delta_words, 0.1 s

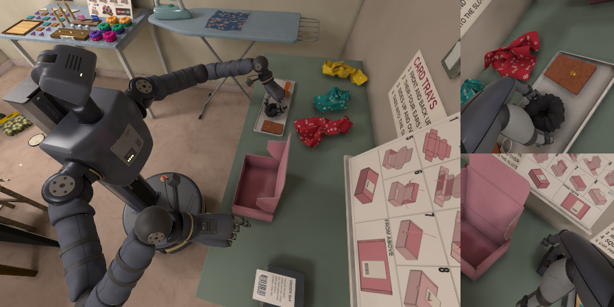R -43 600 165, 17 97 16, 98 -17 -4, 71, tips 16 -12 123, 15 106 124, 6 43 74, -10 40 66, -21 39 60. L 170 773 786, 0 100 0, -75 0 67, 68, tips 15 -8 127, 23 -90 128, 6 -91 126, -10 -43 56, -22 -41 51. Base. Camera 1605, -5 83 56, 100 6 0

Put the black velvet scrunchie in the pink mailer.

R right 0 open 1t500500500i500500500m500500500r500500499l500500500 L left 4 up 23 near 7 tipaway 0 close 15t500492500i500501499m500502500r500500500l500500500 B500500500
